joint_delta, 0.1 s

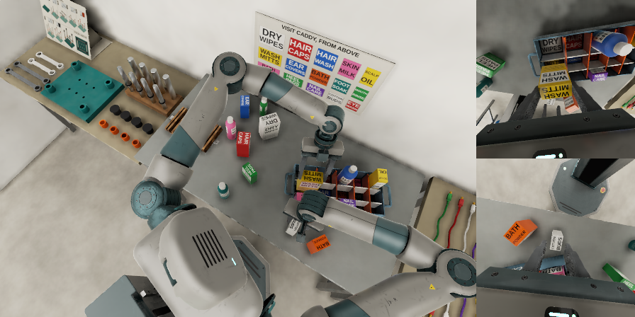R joints 94 26 -95 137 -91 86 -85, 384 -74 924, 0 0 -100, -29 96 0, 48. L joints 107 21 -107 96 -56 71 -75, 538 2 986, -27 -21 -94, 62 -78 0, 77. Torso joints 673. Base. Camera 116 -85 1890, 27 33 -90, 73 -68 -3

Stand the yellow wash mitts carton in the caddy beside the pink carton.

R496500498500496499500500 L500501497502499495499498 B500500500
